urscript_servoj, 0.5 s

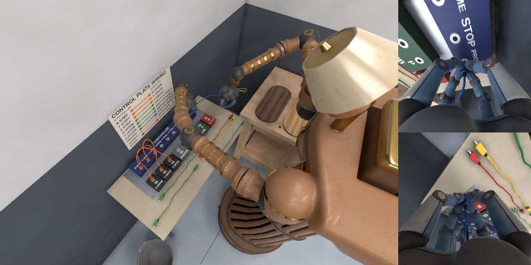R joints 76 99 -112 125 81 -55 -32, 560 -380 129, 17 12 -98, 13 98 14, 9, tips 0 -14 178, 16 0 178, 0 15 178, -14 0 178. L joints -10 79 -92 44 93 -76 -105, 757 -232 82, -8 -16 -98, 92 37 -13, 9, tips 0 14 177, 14 0 178, 1 -14 178, -14 -1 178. Torso joints 394. Base. Camera 230 510 1221, 28 -46 -84, -86 -50 -1
servoj([1.3347, 1.7204, -1.9529, 2.1815, 1.4098, -0.9675, -0.5646]) # right
rq_move(243) # right
set_thumb([0.000, -0.014, 0.178]) # right
set_index([0.016, 0.000, 0.178]) # right
set_middle([0.000, 0.015, 0.178]) # right
set_ring([-0.014, 0.000, 0.178]) # right
servoj([-0.1759, 1.3798, -1.6074, 0.7665, 1.6216, -1.3222, -1.8342]) # left
rq_move(243) # left
set_thumb([0.000, 0.014, 0.177]) # left
set_index([0.014, 0.000, 0.178]) # left
set_middle([0.001, -0.014, 0.178]) # left
set_ring([-0.014, -0.001, 0.178]) # left
set_torso([0.394])
set_base([0.000, 0.000, 0.0000])

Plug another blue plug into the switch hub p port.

servoj([1.3289, 1.7189, -1.9517, 2.1687, 1.4289, -0.9724, -0.5783]) # right
rq_move(255) # right
set_thumb([0.000, 0.010, 0.162]) # right
set_index([-0.014, 0.000, 0.157]) # right
set_middle([-0.003, -0.018, 0.154]) # right
set_ring([0.012, 0.000, 0.161]) # right
servoj([-0.1965, 1.3527, -1.6024, 0.7200, 1.6095, -1.3051, -1.8615]) # left
rq_move(255) # left
set_thumb([0.000, -0.014, 0.157]) # left
set_index([-0.028, 0.000, 0.143]) # left
set_middle([0.000, 0.028, 0.143]) # left
set_ring([0.026, 0.000, 0.144]) # left
